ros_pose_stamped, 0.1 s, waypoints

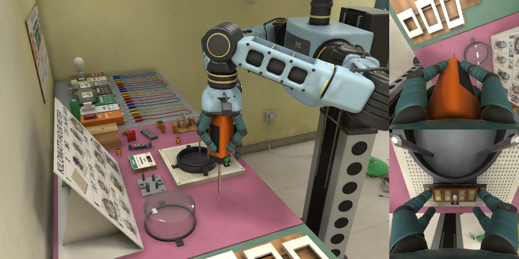R 348 63 43, 0 0 -100, 25 -97 0, 83, tips 19 -48 131, 19 51 131, -19 46 131, -19 -46 131. L 432 393 258, 0 0 -100, 100 -9 0, 19, tips 19 18 130, 19 -18 130, -19 -17 130, -19 17 130. Base. Camera 554 1025 612, -9 -89 -45, -99 11 -1
right_pose: {position: {x: 0.3478, y: 0.0628, z: 0.0430}, orientation: {x: -0.992, y: -0.126, z: 0.001, w: 0.000}}
right_gripper: {position: 0.0827}
right_thumb: {thumb_x: 0.0186, thumb_y: -0.0478, thumb_z: 0.1311}
right_index: {index_x: 0.0186, index_y: 0.0511, index_z: 0.1311}
right_middle: {middle_x: -0.0186, middle_y: 0.0457, middle_z: 0.1312}
right_ring: {ring_x: -0.0186, ring_y: -0.0461, ring_z: 0.1314}
left_pose: {position: {x: 0.4318, y: 0.3935, z: 0.2579}, orientation: {x: 0.737, y: 0.676, z: 0.002, w: 0.001}}
left_gripper: {position: 0.0194}
left_thumb: {thumb_x: 0.0191, thumb_y: 0.0176, thumb_z: 0.1304}
left_index: {index_x: 0.0186, index_y: -0.0180, index_z: 0.1302}
left_middle: {middle_x: -0.0186, middle_y: -0.0168, middle_z: 0.1304}
left_ring: {ring_x: -0.0186, ring_y: 0.0168, ring_z: 0.1304}
base: {forward: 0.0000, left: 0.0000, turn_left: 0.000}

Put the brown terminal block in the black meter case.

right_pose: {position: {x: 0.3479, y: 0.0636, z: 0.0446}, orientation: {x: -0.991, y: -0.132, z: 0.000, w: 0.001}}
right_gripper: {position: 0.0802}
right_thumb: {thumb_x: 0.0186, thumb_y: -0.0482, thumb_z: 0.1310}
right_index: {index_x: 0.0186, index_y: 0.0487, index_z: 0.1311}
right_middle: {middle_x: -0.0186, middle_y: 0.0482, middle_z: 0.1312}
right_ring: {ring_x: -0.0186, ring_y: -0.0472, ring_z: 0.1313}
left_pose: {position: {x: 0.4316, y: 0.3937, z: 0.2587}, orientation: {x: 0.737, y: 0.676, z: 0.002, w: 0.001}}
left_gripper: {position: 0.0046}
left_thumb: {thumb_x: 0.0178, thumb_y: -0.0082, thumb_z: 0.1181}
left_index: {index_x: 0.0216, index_y: 0.0250, index_z: 0.0972}
left_middle: {middle_x: -0.0156, middle_y: 0.0252, middle_z: 0.1004}
left_ring: {ring_x: -0.0156, ring_y: -0.0262, ring_z: 0.0974}
base: {forward: 0.0000, left: -0.0001, turn_left: 0.000}
